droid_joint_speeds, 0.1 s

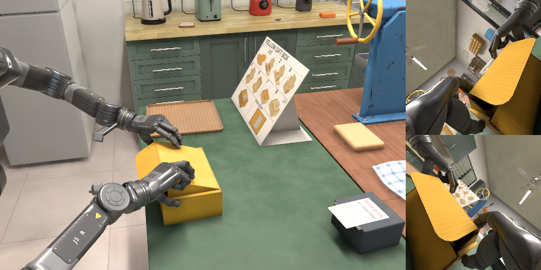R joints 36 43 -60 112 -1 -26 43, 502 -54 101, 59 30 -75, 51 58 64, 60, tips 14 9 124, 23 84 125, 6 85 125, -10 40 66, -21 39 60. L joints 28 56 -54 118 -14 -24 60, 487 150 101, 63 -23 -74, -58 50 -64, 61, tips 14 -9 124, 23 -84 126, 6 -84 125, -10 -41 66, -21 -39 59. Torso joints 345. Base. Camera 459 -829 688, 11 86 -49, 99 -15 -3

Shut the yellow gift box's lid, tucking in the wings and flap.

[0.01, 0.13, 0.02, 0.02, 0.07, 0.09, 0.01, 0.39, 0.010, 0.006, -0.001, 0.000, 0.000, 0.000, 0.000, 0.000, 0.000, 0.000, 0.000, 0.000, 0.000, 0.000, 0.000, 0.02, 0.13, 0.04, 0.00, 0.07, 0.09, 0.03, 0.38, 0.000, 0.000, 0.000, 0.000, 0.000, 0.000, 0.000, 0.000, 0.000, 0.000, 0.000, 0.000, 0.000, 0.000, 0.000, 0.000, 0.000, 0.000, 0.00]
